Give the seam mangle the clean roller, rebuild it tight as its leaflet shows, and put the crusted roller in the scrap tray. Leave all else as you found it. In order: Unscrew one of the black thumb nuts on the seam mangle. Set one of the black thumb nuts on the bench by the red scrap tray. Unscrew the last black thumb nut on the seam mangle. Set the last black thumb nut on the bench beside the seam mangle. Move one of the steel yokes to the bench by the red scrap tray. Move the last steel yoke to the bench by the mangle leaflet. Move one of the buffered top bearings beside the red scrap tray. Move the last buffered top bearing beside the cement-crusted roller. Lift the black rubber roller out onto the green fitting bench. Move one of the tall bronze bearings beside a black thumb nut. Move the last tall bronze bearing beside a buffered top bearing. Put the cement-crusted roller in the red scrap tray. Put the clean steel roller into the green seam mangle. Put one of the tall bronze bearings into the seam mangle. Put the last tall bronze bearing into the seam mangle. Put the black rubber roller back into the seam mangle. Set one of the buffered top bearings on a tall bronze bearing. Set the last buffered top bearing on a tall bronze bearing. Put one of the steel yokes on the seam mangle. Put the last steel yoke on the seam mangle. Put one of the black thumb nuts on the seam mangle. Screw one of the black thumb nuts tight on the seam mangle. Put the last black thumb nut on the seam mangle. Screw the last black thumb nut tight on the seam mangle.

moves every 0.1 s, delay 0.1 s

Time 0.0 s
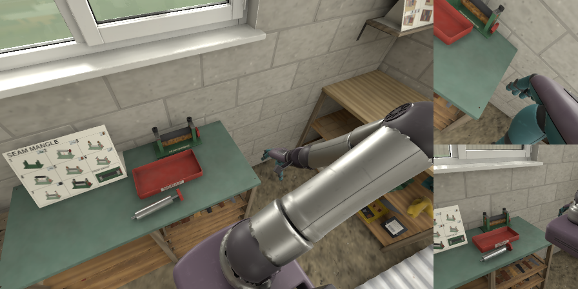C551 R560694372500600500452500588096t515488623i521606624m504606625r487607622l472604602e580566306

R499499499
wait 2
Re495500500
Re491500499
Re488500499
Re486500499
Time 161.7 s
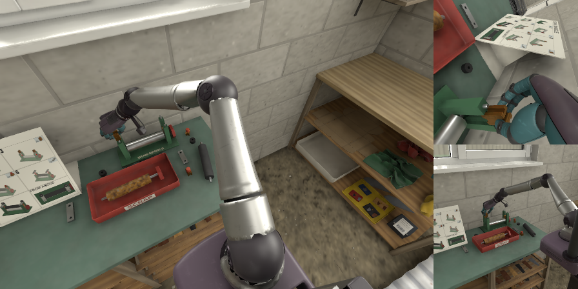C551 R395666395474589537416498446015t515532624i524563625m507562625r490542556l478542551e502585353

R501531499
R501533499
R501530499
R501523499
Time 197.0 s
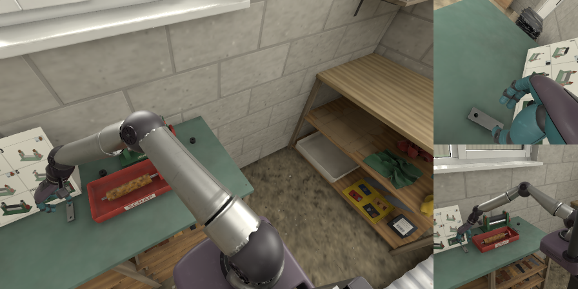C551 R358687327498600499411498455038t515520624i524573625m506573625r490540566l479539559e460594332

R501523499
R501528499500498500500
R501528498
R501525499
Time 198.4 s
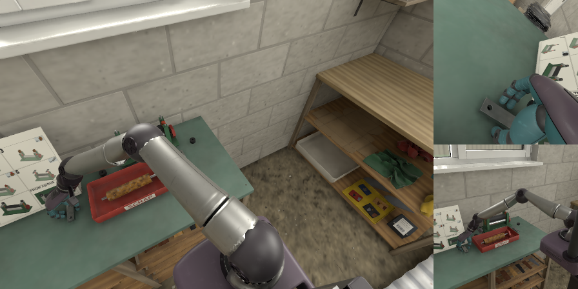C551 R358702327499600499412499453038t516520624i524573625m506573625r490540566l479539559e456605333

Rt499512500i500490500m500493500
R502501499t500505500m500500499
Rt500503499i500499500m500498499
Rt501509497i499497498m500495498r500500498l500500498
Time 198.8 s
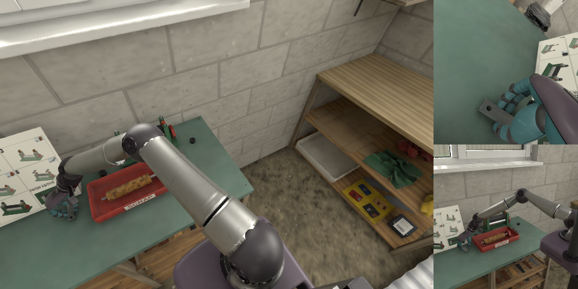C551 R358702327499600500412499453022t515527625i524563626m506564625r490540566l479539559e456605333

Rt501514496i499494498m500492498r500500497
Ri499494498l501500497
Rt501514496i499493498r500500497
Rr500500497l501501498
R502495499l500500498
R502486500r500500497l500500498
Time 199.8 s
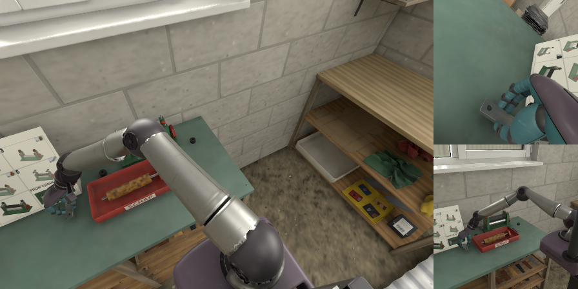C551 R359696328498600500412498453019t515528624i524563625m506562625r490540559l479540553e459600334

R527466548m499493497r500501498l500501499
R531469554
R533470557
R533470558r499501499l500501499
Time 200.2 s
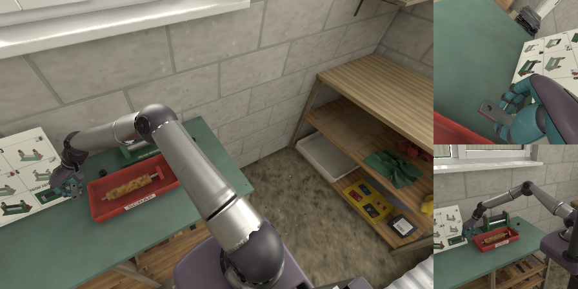C551 R366684342498600500412498453019t515528624i524562625m506562625r490542557l478541552e467593339

R533471558
R533471558500499499500
R533471558
R533471558
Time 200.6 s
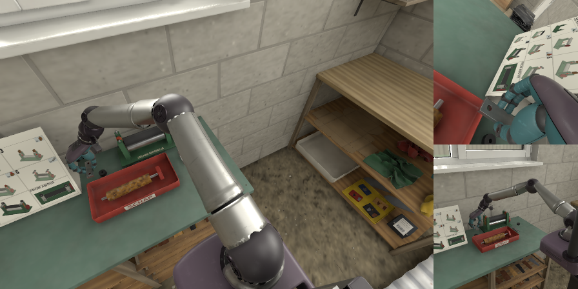C551 R377675362498600500412498453019t515528624i524562625m506562625r490542556l478542551e476591345

R533472557
R533472557
R531475552
R528480546
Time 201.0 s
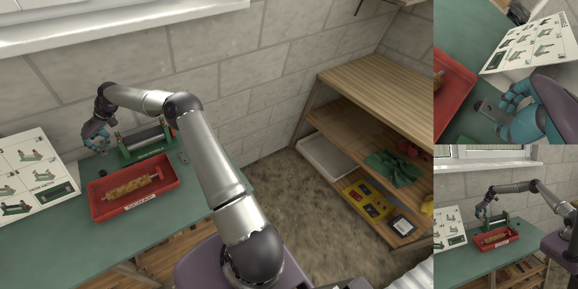C551 R387665382498600500412498452019t515528624i524562625m506562625r490542556l478542551e481593348

R521490534
R513502520
R507508509
hold
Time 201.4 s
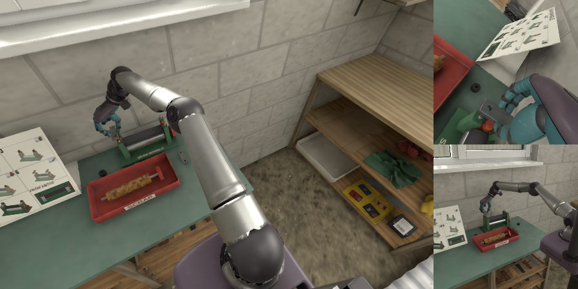C551 R395661395498600499412498452019t515528624i524562625m506562625r490542556l478542551e481599350

hold
hold
hold
R501501499501499499500
R500503499501497498500
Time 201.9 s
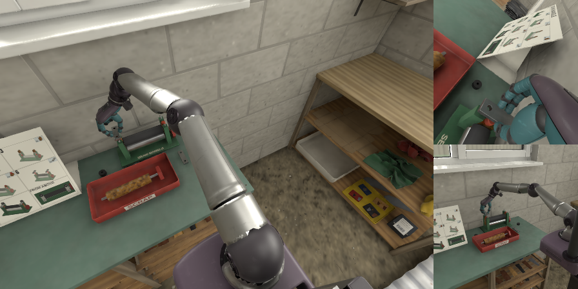C551 R395663396499600500412499452019t515528624i524562625m506562625r490542556l478542551e481600351

R500505499
R501507499
R502508499
R502509499
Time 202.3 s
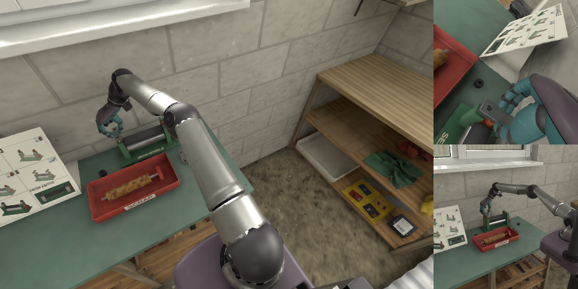C551 R395665396501600500414501450019t515528624i524562625m506562625r490542556l478542551e478603350

R502509499
R501509499
R501506499
hold
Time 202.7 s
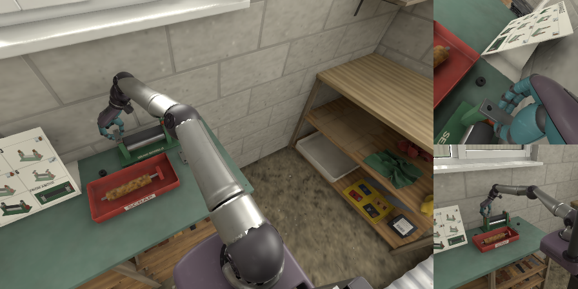C551 R395669396501600500414501450019t515528624i524562625m506562625r490542556l478542551e478605350

hold
Rt501511498i499496499m500495498
Rt500504500i500499500m500498500
R502500499500499500500t500499500i500501500m500501500
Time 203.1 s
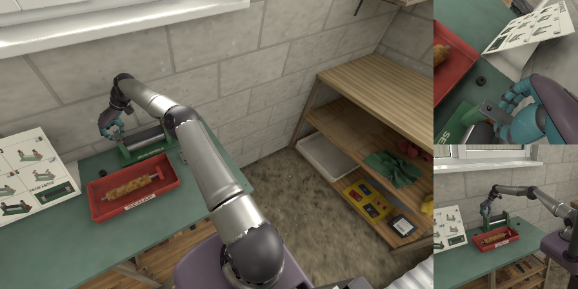C551 R395669396500600500414501450020t515528624i524562625m506562625r490542556l478542551e478605350

R502499499t500497500i500503500m500503500
R503490499t500495500i500505500m500505500
R505480499500501500500t500493500i500509500m500511500r500500503l501498502
R518477499t500496500m500508500r500499504l500499503
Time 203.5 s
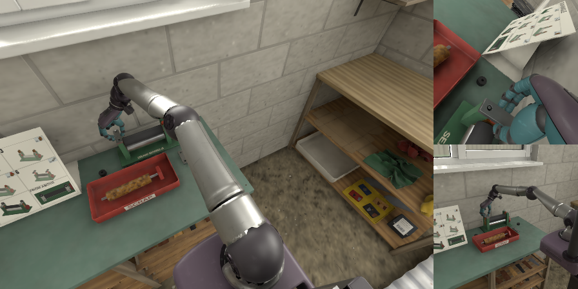C551 R395669396501600500414501449026t515525625i523565625m506565625r490542556l478542551e478605350

R534482498m500505500r500498507l501498506
R552497498500502501500r500500504l500499503
R563510497r500500504l501498503
R569521496499502501500l501499503
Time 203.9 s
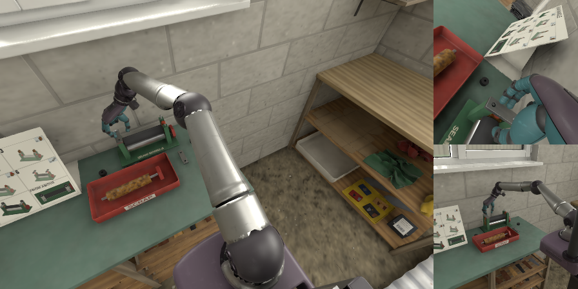C551 R404663396500600501413501450037t515520624i524573625m506573625r490541562l478540556e488594352

R570524496r500500502
R570525496499502501500r500500502
R570525496l500500501
R571525496500502501500r500499501
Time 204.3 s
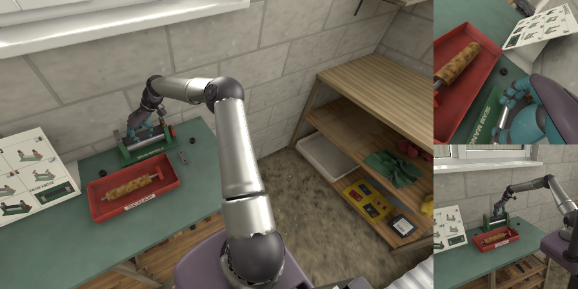C551 R426671395499600500412499452038t515520624i524573625m506573625r490541565l479539559e508586355

R570525496
R566524496500502500500
R559522496
R544521497499501500500
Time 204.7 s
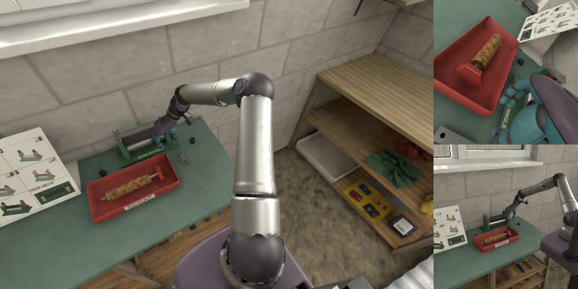C551 R449680394498600500411498454038t515520624i524573625m506573625r490540566l479539559e525584355

R528520498
R513514499
R505507499
hold
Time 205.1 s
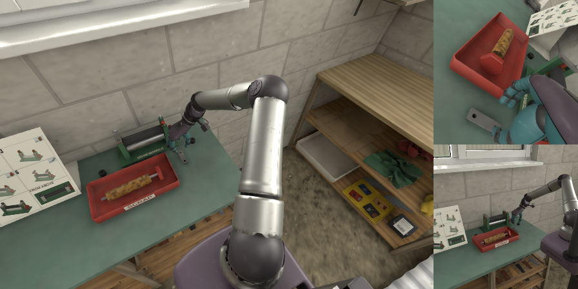C551 R461686393498600499411498455038t515520624i524573625m506573625r490540566l479539559e532586355

hold
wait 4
R499500499
hold
R499500499
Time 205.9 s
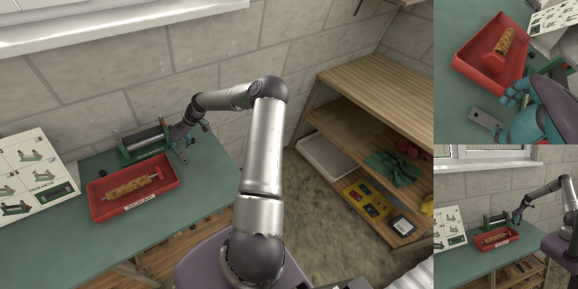C551 R461687393498600499411498455038t515520624i524573625m506573625r490540566l479539559e533586355

hold
hold
R500506499
R500514499500499500500
R500523498500498500500
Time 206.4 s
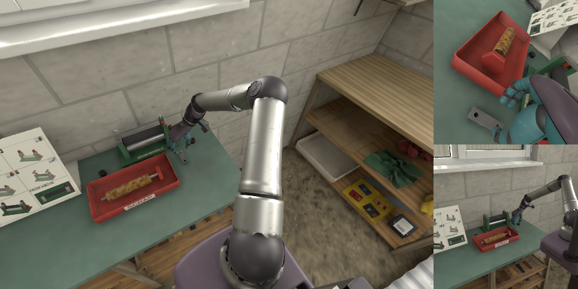C551 R461688393498600499411498455038t515520624i524573625m506573625r490540566l479539559e532586355

R500528498
R500528498
R500526499
R500520499
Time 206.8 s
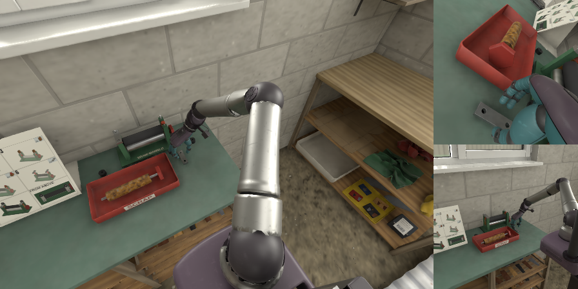C551 R461697393498600499412498453038t515520624i524573625m506573625r490540566l479539559e532592357

R500515499
R500509499
hold
hold
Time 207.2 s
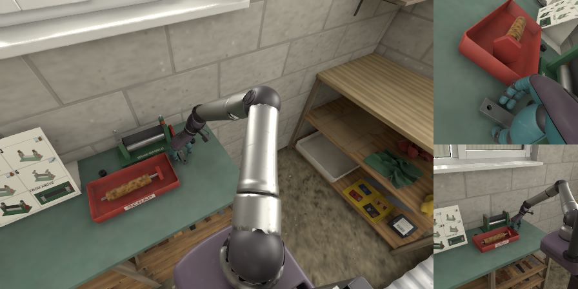C551 R460702393498600499412498453038t515520624i524573625m506573625r490540566l479539559e531596359

hold
Rt500512500i500489500m500489500
R501501499500499501500
Rt500509500i500492500m500493500
Rt500505498i500501499m500500499
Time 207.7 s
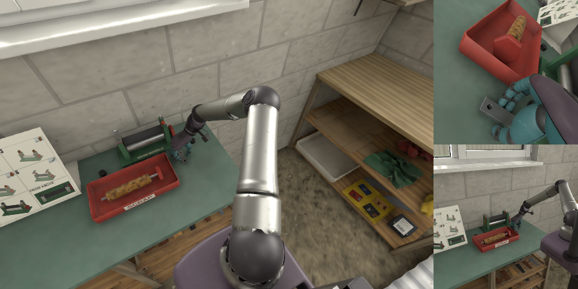C551 R460702393499600499412499453026t515525625i524565625m506565625r490540566l479539559e530596359

R499502498t501509497i499500499m500500498r500500498l501501498
Rt501514496i499497499m500497498r500500497
Ri499496499l501501497
Ri500494499m500494499r500500497
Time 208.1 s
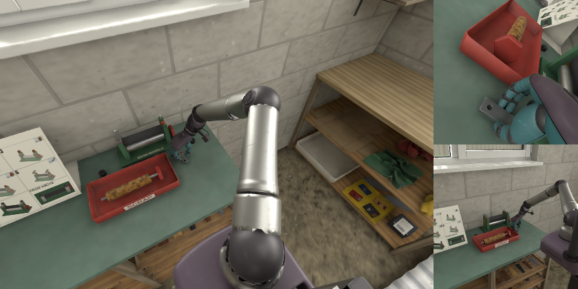C551 R460702393498600499412498452021t515529624i523565625m506565624r490540564l479539558e531596359

R500495498t501512497r500500497l500500498
R500487498l500500498
R500475499t501513497i499494498m499494498r500500497l500500498
R500463499i499493498l500501498
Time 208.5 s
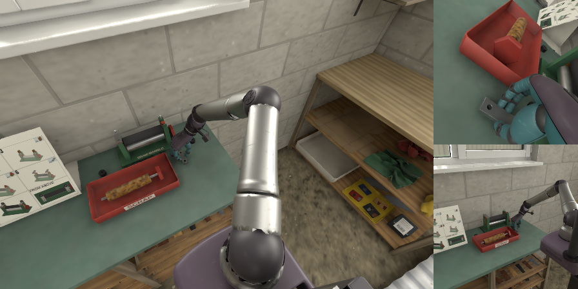C551 R460701393498600499412498452020t516530624i524564625m507564625r490540561l479540555e531596359

R500456499
R500453499r500501497l500501498
R499454500
R498454502
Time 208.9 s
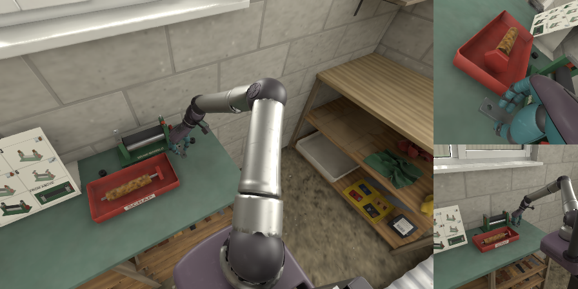C551 R460688393498600499412498452020t515530624i524564625m506564625r490541558l478541553e532587355

R495456507r500501499l500501499
R489457513
R481461523
R472466534
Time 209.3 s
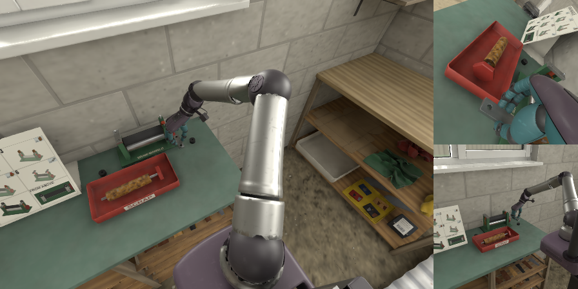C551 R459673395498600499412498452020t515530624i524564625m506564625r490542556l478542551e531580352

R465472542
R461477547
R463482544
R468488538
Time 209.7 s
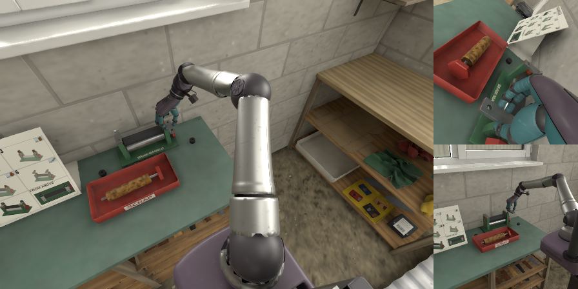C551 R448663408498600499412497452020t515530624i524564625m506564625r490542556l478542551e519586356

R478496527
R487505516
R495509507
R499507502
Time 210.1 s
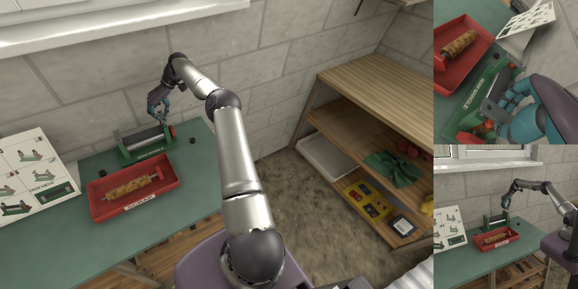C551 R439661419498600499412497452020t515530624i524564625m506564625r490542556l478542551e505600359

hold
hold
Rt500512496m500493497r500501499
hold
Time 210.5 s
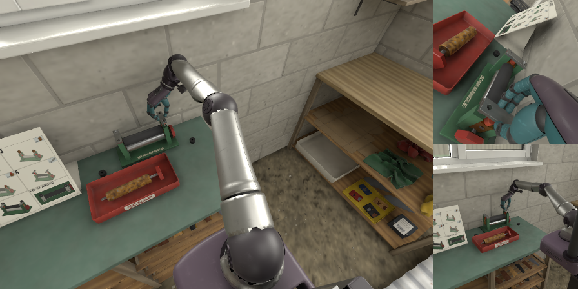C551 R439663420498600499412498452020t515530624i524564625m506564625r490542556l478542551e503602359

hold
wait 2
R501499498
hold
hold
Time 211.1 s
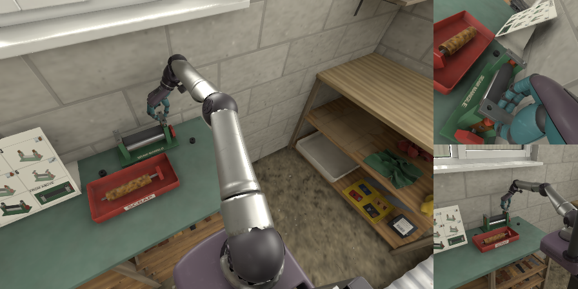C551 R439663420498600499412498452020t515529624i524564625m506564625r490543556l478542551e503602359

hold
R501499498501500497500
R501500497501499496500
R500503497
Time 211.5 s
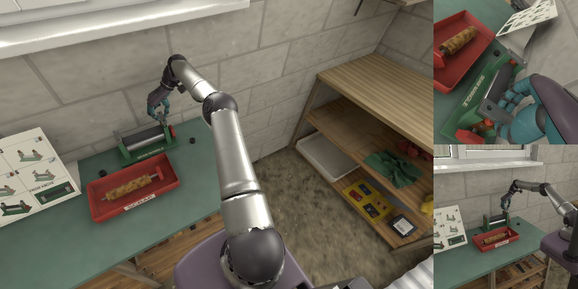C551 R439663420499600500412499452020t515529624i524564625m506564625r490543556l478542551e503602359

R500506498500499498500
R501509498
R501509499
R501510498
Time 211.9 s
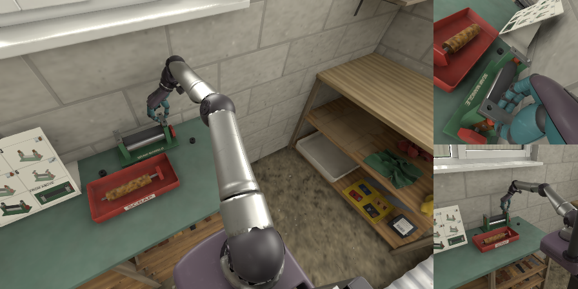C551 R439666419502600500413501451020t515529624i524564625m506564625r490543556l478542551e502603359

R501509499
R501507498
R501503499
hold
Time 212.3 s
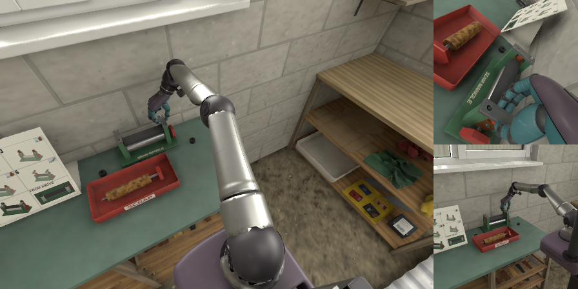C551 R439669419502600500413501451020t515529624i524564625m506564624r490543556l478542551e502604359

hold
hold
Rt501506499i499497499m500497499
Rt499500500i500499500m500499500
R501499499500499500500t500498500i500502500m500502500
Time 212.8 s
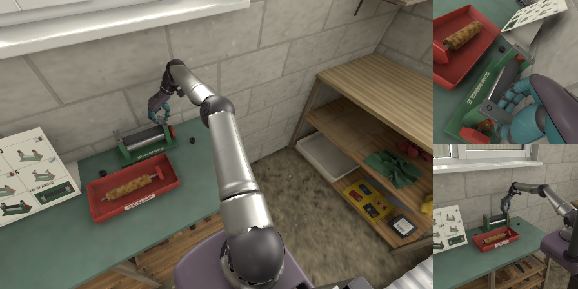C551 R439669419502600500413501451020t515529624i523564625m506564624r490543556l478542551e501604359

R501498499t500496500i500505500m500505500
R502490498500500500500t500493500i500508500m500509500r500499502l500499501
R504481498500502500500i500507500r500498506l500500503
R512476498501508500500r500498506l500499503
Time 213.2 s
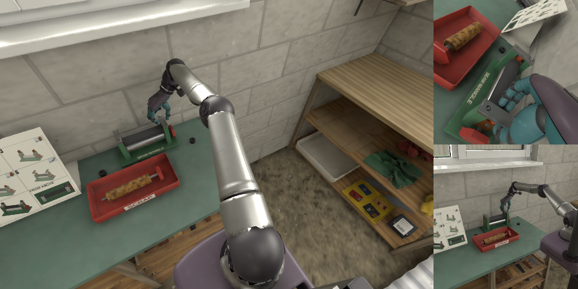C551 R439668419502600500413501451032t515523624i524570625m506570625r490542557l478541552e501605359

R523480498501515500500r500497504l501498506
R538494497500524501500r500500504
R551509496500532501500l500500503
R558521496500538502500r500501503l500500502
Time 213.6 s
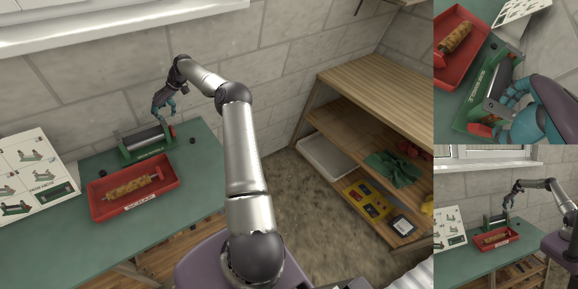C551 R447663419502600500405502468038t515520624i524573625m506573625r490540563l478539558e512592358

R559527495501539501500r500500502
R550531495501534501500
R537533496501525501500
R524535497501515500500
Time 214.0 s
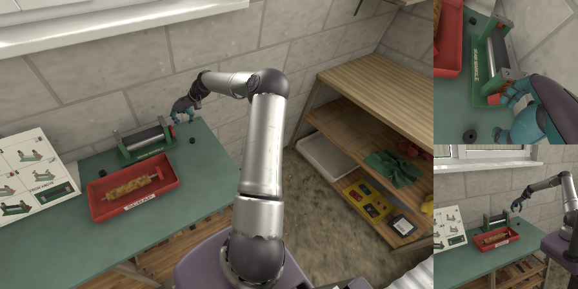C551 R465672418500600500401500510038t515520624i524573625m506573625r490540566l478539559e530580352

R515535498
R508533498
R504528499500501500500
R501518499
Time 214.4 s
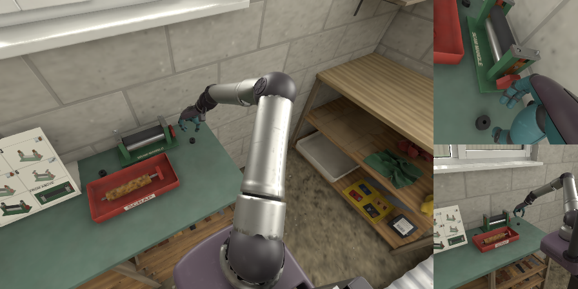C551 R470684418500600500402500520038t515520624i524573625m506573625r490540566l478539559e535582352

hold
hold
hold
hold
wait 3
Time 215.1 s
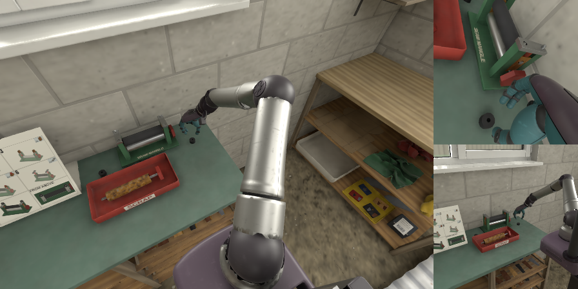C551 R470687418500600500402500520038t515520624i524573625m506573625r490540566l478539559e536585354

hold
R499509499
R499520499
R499530499
R500533499
R500529499
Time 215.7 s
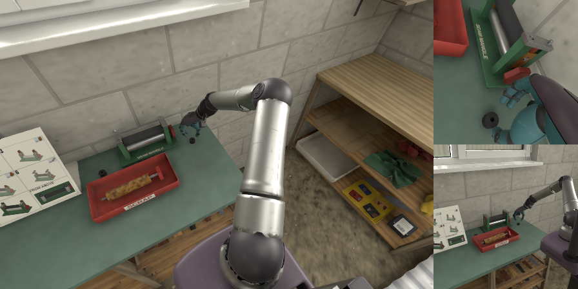C551 R470693418500600500402500520038t515520624i524573625m506573625r490540566l478539559e535589356

R500522499
R500512499
hold
hold
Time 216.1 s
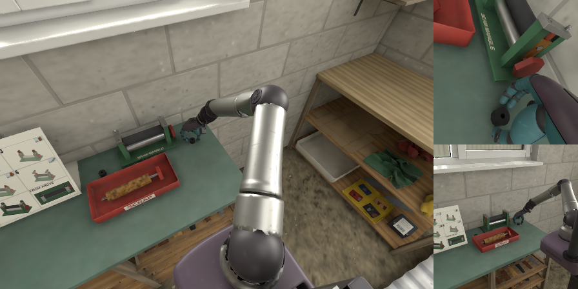C551 R470701418500600500402500520038t515520624i524573625m506573625r490540566l478539559e535595358

hold
Rt500506500i500496500m500495500
Rt501502500i500501500m500500501
Rt501508499i500497500m500497500r500500499l501500499
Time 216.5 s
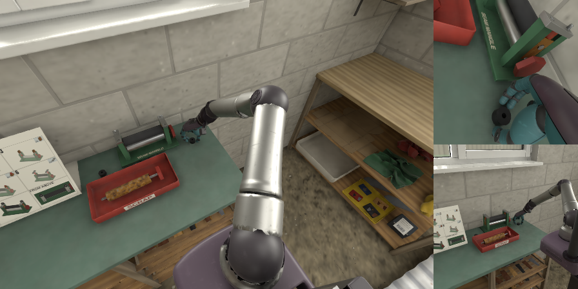C551 R470701418500600500402500520033t515523624i524571625m506571625r490540566l478539559e535595358

Rt500504500i500497500m500496500r500500501l501500501
Ri500491500
Rt500502500i500496500m500496500r500500501
Rt500501500i500496500m500501500
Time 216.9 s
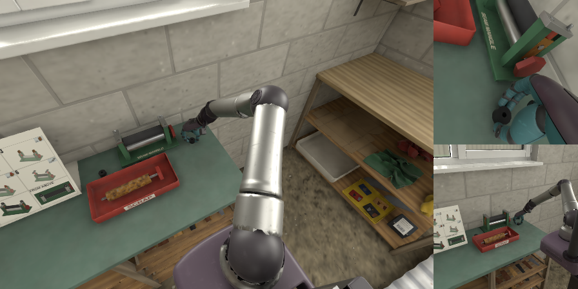C551 R470701418500600500402500520025t515527624i524566625m506568625r490540566l479539560e535595358

Rt500504499i499500500m500499500r500500499l500500499
Rt501511497i499497499m500495498r500500497l500500497
Rt501514496i499495498m500493497
Rt501511497m500495498r500500497
Rt501511497i500494498m500494498r500500497l501500498
